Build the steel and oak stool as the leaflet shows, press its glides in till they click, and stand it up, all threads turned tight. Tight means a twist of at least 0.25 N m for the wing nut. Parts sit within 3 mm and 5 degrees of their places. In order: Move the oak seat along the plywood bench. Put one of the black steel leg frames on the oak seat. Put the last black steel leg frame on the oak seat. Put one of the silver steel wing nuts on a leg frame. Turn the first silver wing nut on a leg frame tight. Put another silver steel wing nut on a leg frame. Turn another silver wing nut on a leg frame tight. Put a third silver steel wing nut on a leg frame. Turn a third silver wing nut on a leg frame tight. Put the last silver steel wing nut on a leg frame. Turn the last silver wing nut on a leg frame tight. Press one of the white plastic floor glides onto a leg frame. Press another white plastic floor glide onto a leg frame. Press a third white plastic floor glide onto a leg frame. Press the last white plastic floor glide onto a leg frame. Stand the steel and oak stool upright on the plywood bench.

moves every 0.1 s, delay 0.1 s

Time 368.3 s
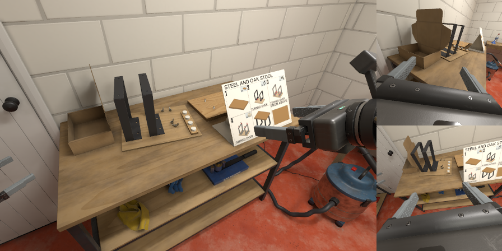C537 R550554330456550575585497552110e641509266 L370614349547507588587514453110e363605227

hold
R500498500 L500497500
R500492500e500492500 L500492500e500492500
R500483500e500483500 L500484500e500483500
R500476500e500477499 L500477500e500478500
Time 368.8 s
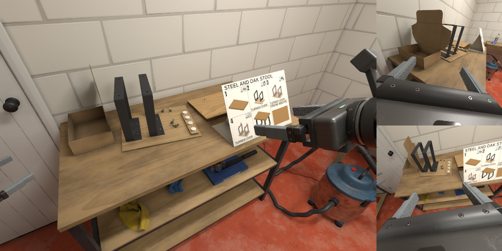C537 R550554330456550575585497552110e641509266 L370614349547507588587514453110e363604227

R501474499e500477498 L501474499e499477500
R501475499e500477499 L501474500e499477500
R500477500e500478500 L500477500e500478500
R500478501e500478500 L500477500e500478500
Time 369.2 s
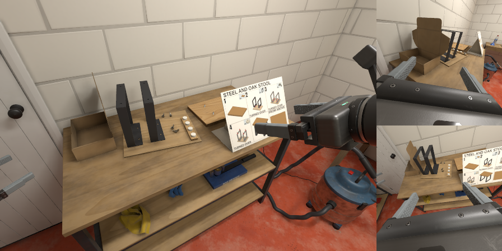C537 R550552330456550575585497552110e641508266 L370612349547507588587514453110e362604227

R500479500e500479500 L500479500e500479500
R500480500e500479500 L500479500e500479500
R500480500e500479500 L500479500e500479500
R500483500e500481502 L500483500e501481500
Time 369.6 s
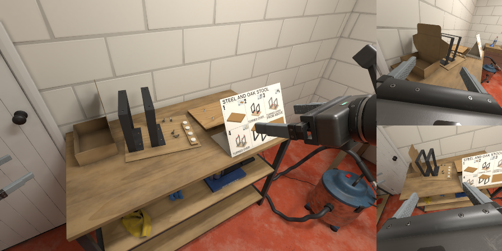C537 R550553330456550575585497552110e641508266 L370612349547507588587514453110e362604227

R500489500e500486503 L500490500e501485501
hold
hold
hold
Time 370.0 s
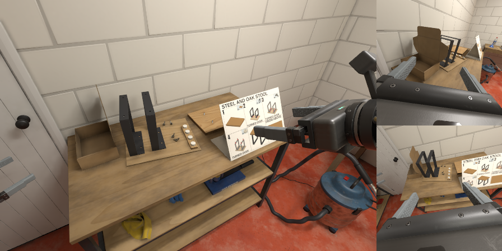C537 R550554330456550574585497552110e641509266 L370614349547507588587514453110e363604227

hold
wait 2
L503499502500501500500
L508499505500502499500
L513498508500503498500
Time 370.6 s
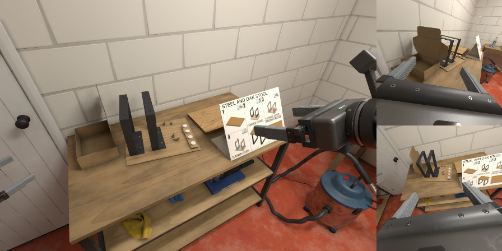C537 R550554330456550575585497552110e641509266 L371614349547507588587513452110e363604228

L518497510500504497500
L524496513500505497500
L529495515501506496500
L533492517501508496500
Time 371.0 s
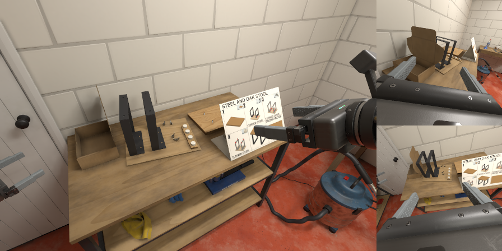C537 R550554330456550575585497552110e641509266 L379613354553505585584510447110e363606234

L538490519500509496500e502506527
L542488519500510496500e502506530
L546486518500511496500e502504532
L548483517500512497500
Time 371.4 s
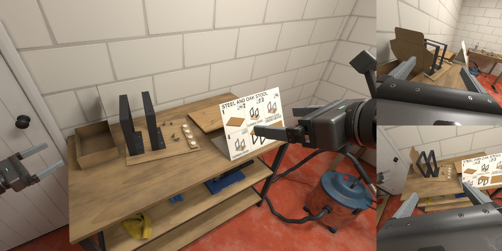C537 R550554330456550575585497552110e641509266 L396609362564500577576505436110e363609247

L550481516500513498500
L551480514499513498500
L551478512499513499500
L550477509499513501500
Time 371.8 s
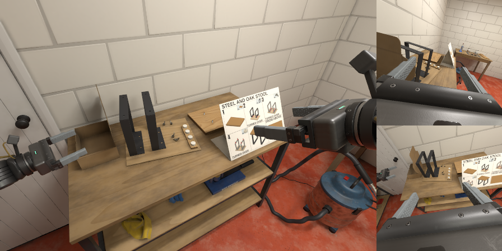C537 R550554330456550575585497552110e641509266 L417601369577498563563502423110e364607262

L548476506499513502500e499484537
L545476502499513503500e499480535
L542477499498512504500e499478533
R500500499 L539478497498511505500e499476531
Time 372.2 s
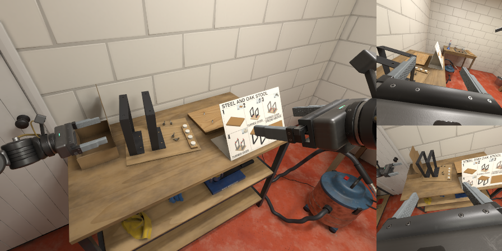C537 R550554330456550575585497552110e641509266 L437591371588502547547503412110e364599277

L534481496498510506500e499475528
L529482495498509507500e499472526
L524484494498507508500e498471522
L519485493498506508500e497470518
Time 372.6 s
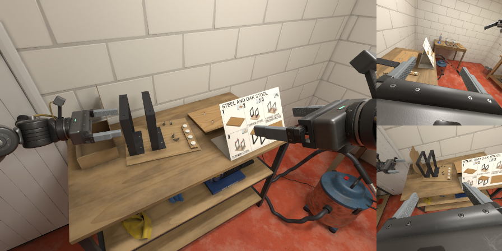C537 R550554330456550575585497552110e640509266 L451583370593512535534504406110e363588288

L514487492497505508500e497470515
L510489493497504508500e497470512
L506492494497502508500e496471508
L502493494497501508500e496473505
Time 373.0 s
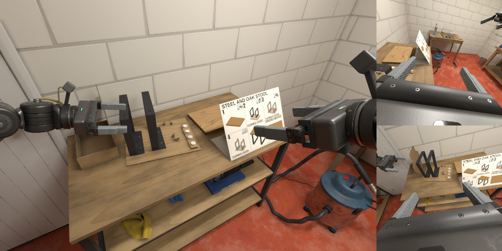C537 R550554330456550575585497552110e641509266 L457578367593524528528503404110e362576293

L499493494497500508500e496474503
L497494494498500507500e496476502
L496496495498499506500e496480500
L494496496497498506500e496481497
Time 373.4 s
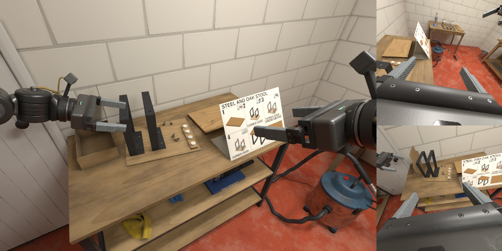C537 R550554330456550575585497552110e641509266 L456575365590535527527503404110e360566294

L493496497498498505500e496483496
L492497497498498505500e496483496
L493498497498498504500e497487495
L493498497498498503500e497491496
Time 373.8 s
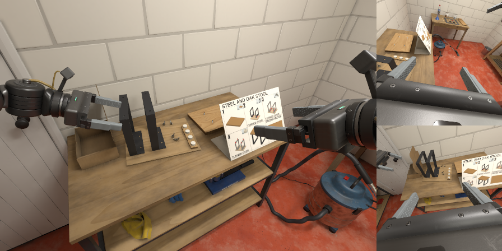C537 R550554330456550575585497552110e641509266 L453574363586543528530501405110e358559292

L494499497498498503500e497492497
L495498498499498502500e498494496
L496499499499498501500e498495496
L497500499499499501500e498495498
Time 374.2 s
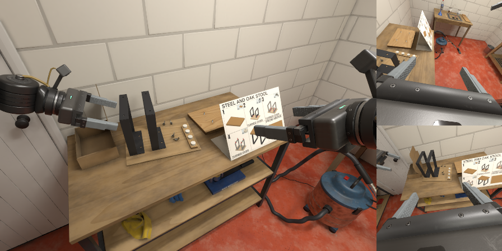C537 R550554330456550575585497552110e641509266 L451573362584546530533500406110e357556290

Le500497499
hold
hold
L500499500
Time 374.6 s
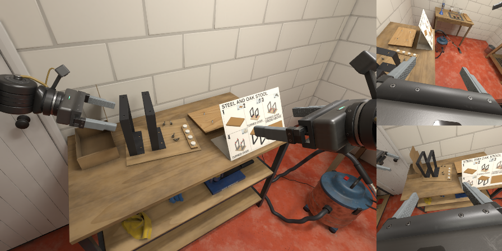C537 R550554330456550575585497552110e641509266 L450574362583547530534500406110e357556290

hold
hold
hold
B502500498
B506500490
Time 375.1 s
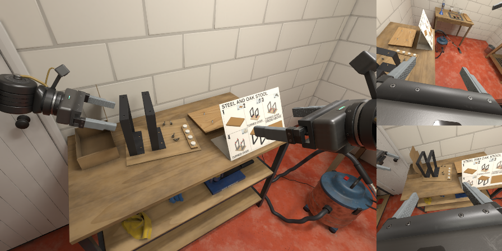C537 R550554330456550575585497552110e641509267 L450573362583547530534500406110e357556291

B513500479
R502501502e500497497 B521499469
Re499495495 B528499459
R504502504 L504502504 B533499451
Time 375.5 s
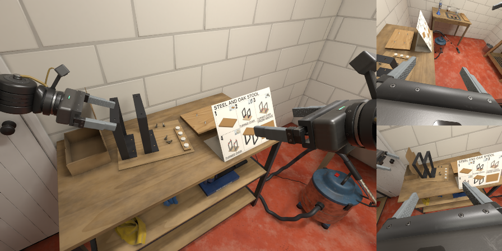C537 R550554330456550575585497552110e642508266 L450573362583547530534500406110e360556295

Re499496496 L503501503 B539498444
B544497435
R502500500 B547497430
Re499496497 L503500501 B550497427
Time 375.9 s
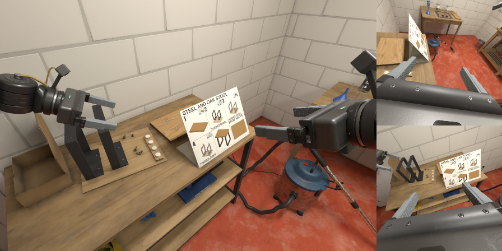C537 R550554330456550575585497552110e643507264 L450573363583547530534500406110e361556297

B552496424
B552496422
B553496422
B551496426
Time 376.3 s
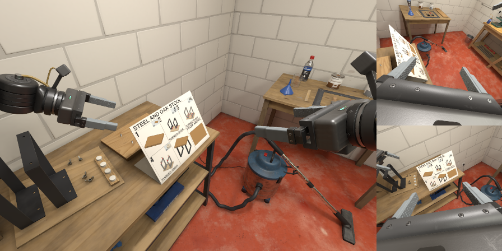C537 R551555330456550575585497552110e642506262 L451574362583547530534500406110e361556297

B549496428
B547497432
B543497439
B537498446
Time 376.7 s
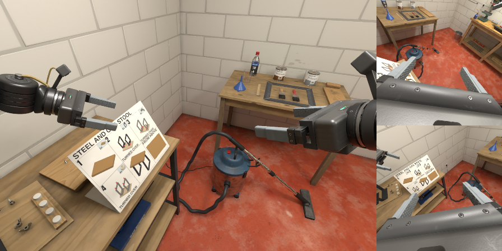C537 R550555330456550574585497552110e641506262 L450574362583547530534500406110e359556296

Re500503502 B532498453
L499499497 B526498463
R499498497e500504504 B519499472
Re500505505 L498499497 B512499483
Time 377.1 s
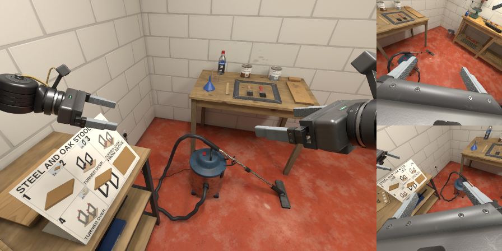C537 R550555330456550574585498552110e640506263 L450573362583547530534500406110e357556290

R497499498e501509508 L496499497 B505499493
B504499502
B509499513
B517500525
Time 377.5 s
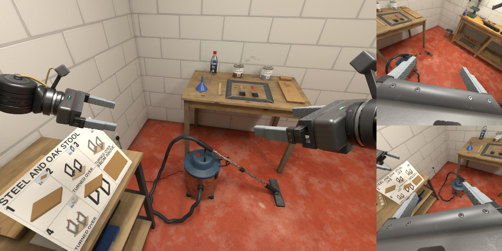C537 R550554330456550575585497552110e641509269 L450573362583547530534500406110e357556291

Re499496498 B524500539
R500503507 L500503505 B530501550
R498501505 L498502503 B536501560
L496501501500499500500 B540502568
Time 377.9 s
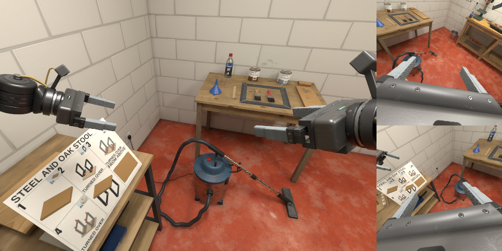C537 R550555330456550575585497552110e639508271 L450573362583547530534500406110e355556289

R497499499 B544503575
B548504580
B549504579
L500500501 B551504582
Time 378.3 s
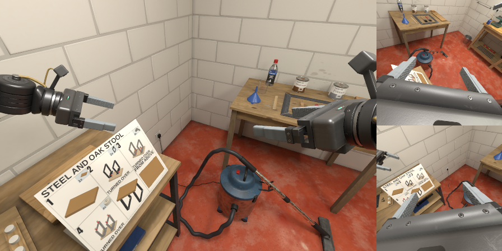C537 R550554330456550575585497552110e639508274 L449573362583547531535500406110e355556288

B550504580
B548504577
Re501504502 B546504574
R498499498 B542504567
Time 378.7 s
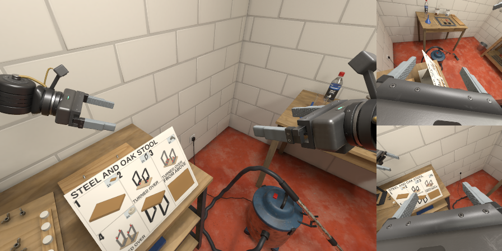C537 R550555330456550574585497552110e639509272 L449573362583547530535500406110e355556287

B538503558
B532503547
L502499498 B526502538
R501499497 B518502526
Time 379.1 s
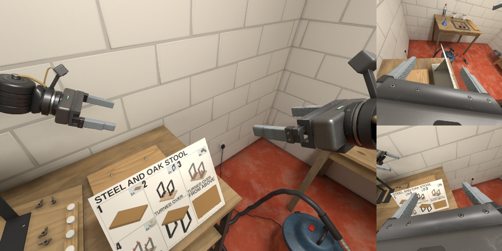C537 R550555330456550574585498552110e640509269 L449573362583547530535500406110e356556288

R501498496 B512501516
R502498496 L502499497 B505501508
R502499497 L502499498 B501501507
B499501516
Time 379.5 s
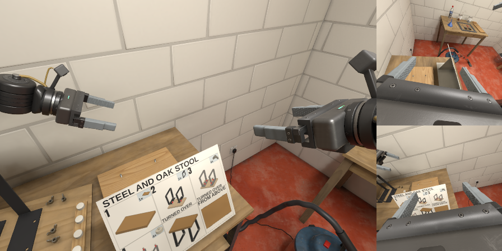C537 R550554330456550574585497552110e641509266 L450574362583547530534500406110e357556289

B500501530
L497500500 B500501542
R496500502 B500501550
L497501500 B500501558
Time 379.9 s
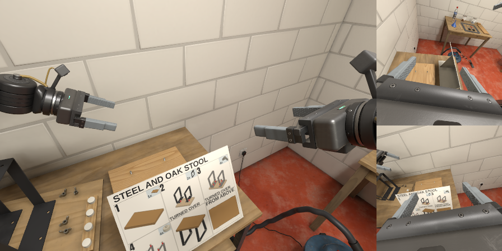C537 R550554330456550575585497552110e639509269 L450573362583547531535500406110e355556287

B500501566
L500499498 B500501570
B499501574
R499500499 B499501577
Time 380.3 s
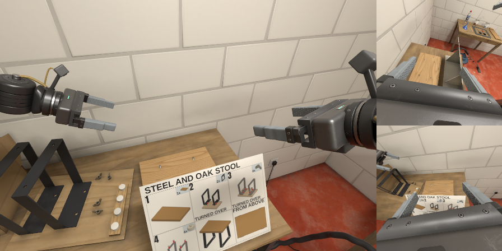C537 R550554330456550575585497552110e639509271 L450573362583547531535500406110e355556285

L499500500 B500501577
B500501574
B500501570
B499502565
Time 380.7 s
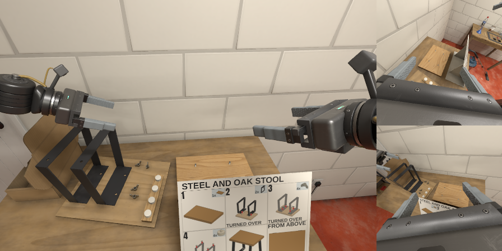C537 R550554330456550574585497552110e639509270 L450573362583547530535500406110e355556285

B499502557
R502499499 B499502550
B500502540
R501500500 L501500500 B499502528
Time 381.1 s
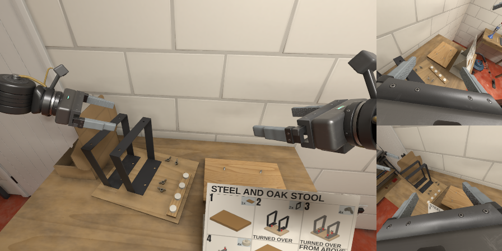C537 R550554330456550575585497552110e640509269 L450573362583547531535500406110e356556288

L502500501 B499502516
R503500499 L504499500500501500500
L503499500
hold
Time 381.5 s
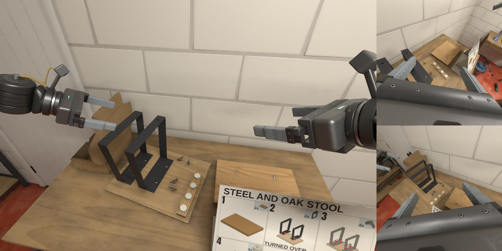C537 R550554330456550575585497552110e641509266 L450573362583547530534500406110e357556290

hold
hold
R506509507498500499460 L511508501500500500460 B500500500
R514519516495499497460 L524517502500500501460
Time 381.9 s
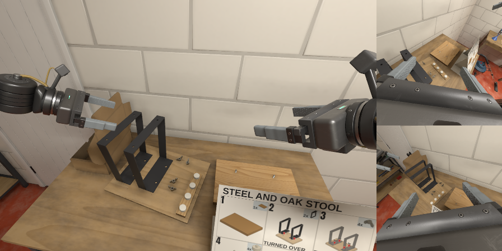C537 R550554330456550574585497553110e642511267 L450573362583547530534500406110e358556291

R523529525493499496460 L537526505499501502460
R528535530492499496460 L545531507499501502460
R530537532491499496460 L547534506500501502460
R528536531491499495467e505520507 L545534505500501502467
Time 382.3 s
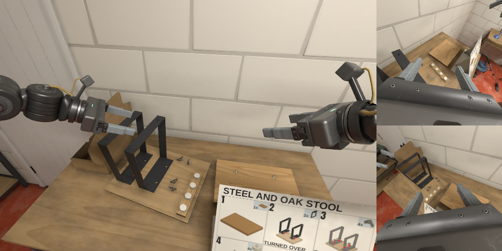C537 R559567341458560568584498554070e645522269 L466585364582549528533500405070e365562303

R527536529492499494500e501516509 L545533504
R526535529492499495500e498513511 L545533504499500501500
R527536529492499495500e496514514 L545533505499500502500
R528537530492499495500e493514517 L546533505500501502500
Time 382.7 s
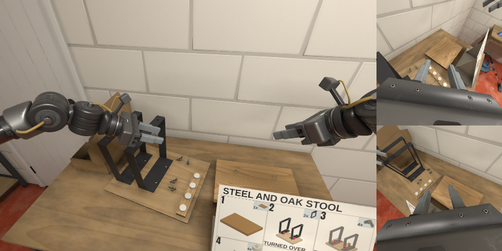C537 R571582354462571559583499556044e645529275 L486599367582551527532500405044e379570316

R527538528492499496500e492513517 L546533506500501502500
R525539525494500496500 L545533505
R523540523495500496500 L545533504499500502500
R522543520496500497500 L544533504499501502500
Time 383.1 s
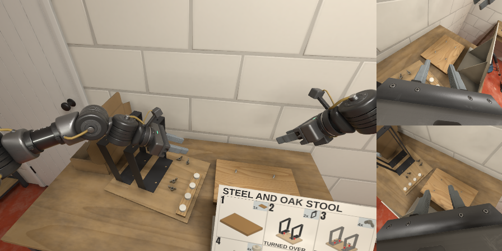C537 R582599365466579550582500557044e641535282 L505614369581553526530500405044e395579325

R520545518497500498500 L545533505500501502500
R519547516 L545533505
R518548515 L546533504500500502500e545516510
R518549513500500500500 L544534502499501502500e545514508
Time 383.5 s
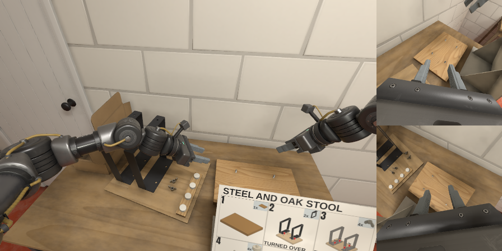C537 R591619373467582547582500557044e639546287 L524628371579556524529500404044e414587331

R517549512 L543535499499501502500
R517549513500500499500 L540537495500501502500
R517549513 L538538490500501503500
R516547513 L536537488499501503500
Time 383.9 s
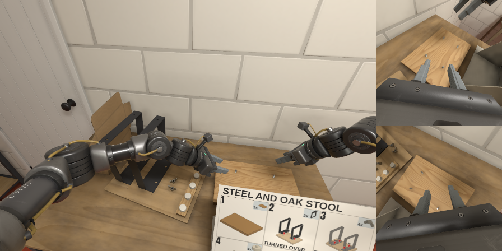C537 R598640379468583546582500558044e635559292 L543643370578559522527500404044e433595332

R513538510 L529530489499501502500
R509526507 L520522491500500502500
R504512503 L509510495
L502503498500500500500
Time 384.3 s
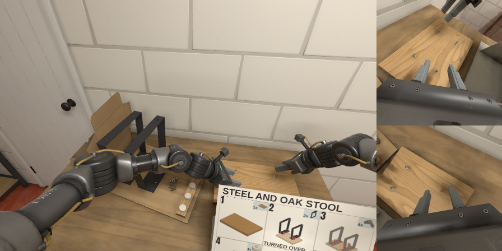C537 R603654383467583546582500558044e630568294 L554655366576562521526500403044e443599330

hold
R499499500499500500500
R500500500
hold
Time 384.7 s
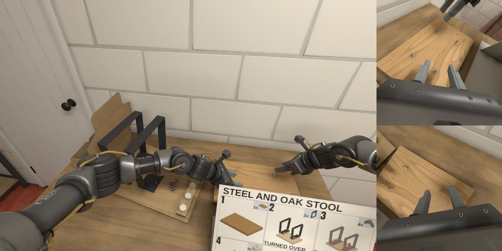C537 R603654383468583546582500558044e630568295 L554655366576561520526500403044e444599330

hold
hold
hold
hold
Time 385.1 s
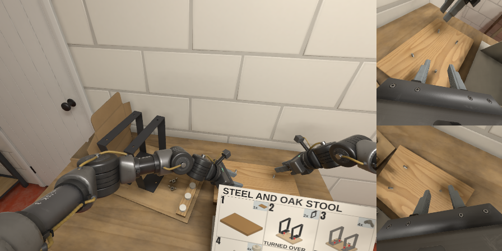C537 R603654383468583546582500558044e630568295 L554655366576561520526500403044e444599330

R498510502 L501510500
R497521503 L503519501
R496526503 L504524501
R497523504 L504522502
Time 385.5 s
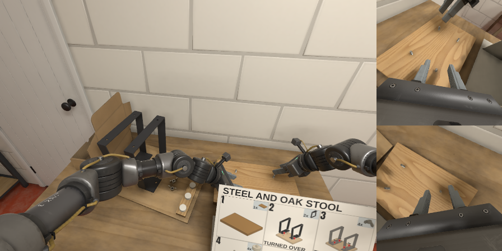C537 R602661384468583545582500558044e627573297 L555661367576561520526500403044e447602328

R496520503 L503520501
R498518502 L503515501
R498515502 L503514500
R499514501 L503514500
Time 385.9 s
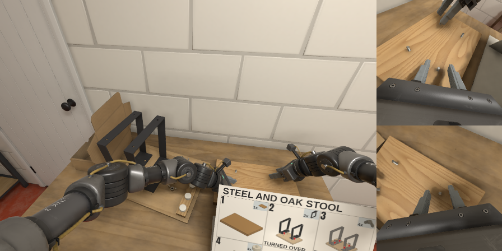C537 R601669385468583546582500558044e622579298 L556669367576561520526500403044e451605326

R499509501 L502508500
hold
hold
R499500500500501500460 L499500500500500500460
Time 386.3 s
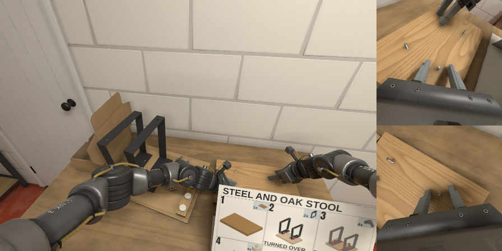C537 R601672386468583546582500558044e620581299 L557671367576561520526500403044e452606325

R500500500500501500460 L500500501500500500460
R500500500500500500460 L500500500500500500460
R500500500500500500461 L500500500500500500471
L500500500
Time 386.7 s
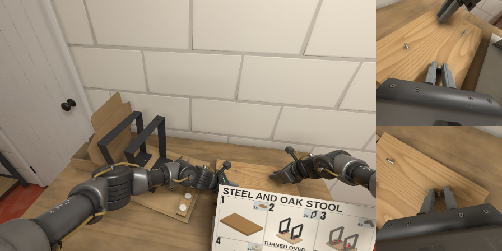C537 R601672386468583546582500557010e620581299 L557671367576561520526500403007e452606325

hold
hold
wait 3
R500496500 L500496500
R500491500 L500492500
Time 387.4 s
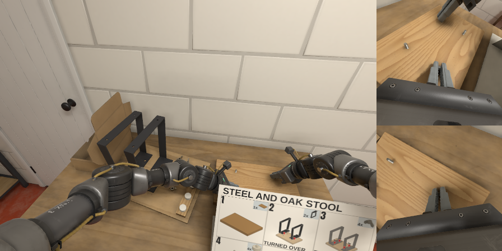C537 R601672385468583546582500557007e621580298 L557671367576561520526500403007e452606325

R500486500 L500486500
R500481500 L499482499
R499479497 L499481498
R500480498 L498481498
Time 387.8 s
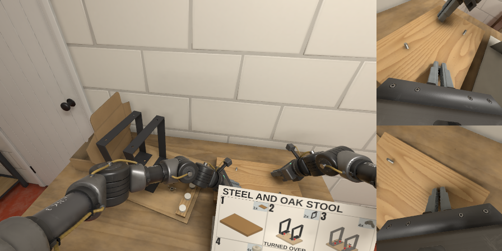C537 R601666385468583546582500557007e623576298 L557666367576562520526500403007e450603326

R500486499501499500500 L498487499
L499494499
hold
hold
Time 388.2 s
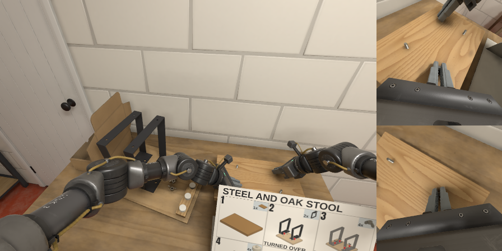C537 R600664385468583546582500557007e624574297 L557663367576562520526500403007e449602327

R497486498 L496487498
R494474498 L492475498
R491463499e509473499 L490463499
R489458498 L488458498
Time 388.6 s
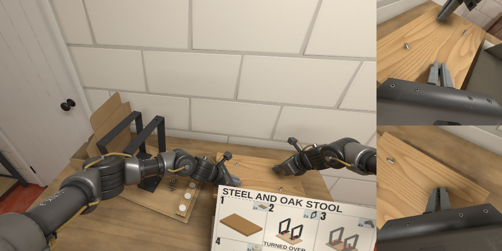C537 R598656385468583546582500557007e626568297 L555656367576562520526500403007e445598329

R489454498 L488455498
R489455498 L488456498
R489455498 L488456498
R490454498 L488455498
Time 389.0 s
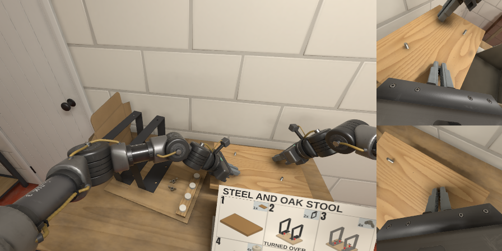C537 R594639385468583546582500557007e629557296 L550638367576562520526500403007e438589334

R489453498 L488455499
R489454498 L488455498
R489454499 L488455498
R489455498 L488456498
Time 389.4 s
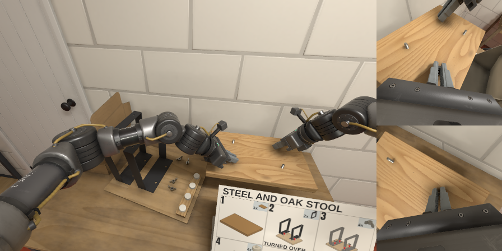C537 R589621385468583545582500558007e630546295 L546620366576562520526500403007e433579337

R488456497 L487457497
R487458495501501500500 L486460496501501499500
R485462491501502500500 L483463493501502499500
R483466487500503500500 L481467490500503499500
